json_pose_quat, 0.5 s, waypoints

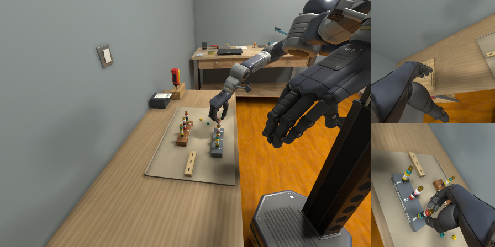R 422 -276 919, -1 -1 -100, 97 25 -1, 18, tips 15 30 124, 24 64 126, 6 63 125, -10 40 66, -22 40 59. L 443 229 1207, 0 0 -100, -100 0 0, 96, tips 15 12 123, 21 -106 124, 4 -106 125, -13 -107 122, -28 -104 102. Base. Camera 669 457 1402, -9 -83 -55, -98 15 -8
{"right": {"position": [0.422, -0.276, 0.919], "rotation": [0.000, -0.611, -0.791, 0.005], "gripper": 0.018, "thumb": [0.015, 0.030, 0.124], "index": [0.024, 0.064, 0.126], "middle": [0.006, 0.063, 0.125], "ring": [-0.010, 0.040, 0.066], "little": [-0.022, 0.040, 0.059]}, "left": {"position": [0.443, 0.229, 1.207], "rotation": [0.000, 0.707, -0.707, -0.001], "gripper": 0.096, "thumb": [0.015, 0.012, 0.123], "index": [0.021, -0.106, 0.124], "middle": [0.004, -0.106, 0.125], "ring": [-0.013, -0.107, 0.122], "little": [-0.028, -0.104, 0.102]}, "base": [0.000, 0.000, 0.000]}

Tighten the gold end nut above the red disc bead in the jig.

{"right": {"position": [0.424, -0.276, 0.921], "rotation": [0.001, -0.574, -0.819, 0.001], "gripper": 0.008, "thumb": [0.015, 0.035, 0.124], "index": [0.023, 0.057, 0.126], "middle": [0.006, 0.058, 0.125], "little": [-0.021, 0.039, 0.059]}, "left": {"position": [0.443, 0.230, 1.207], "rotation": [0.001, 0.707, -0.707, -0.002]}}
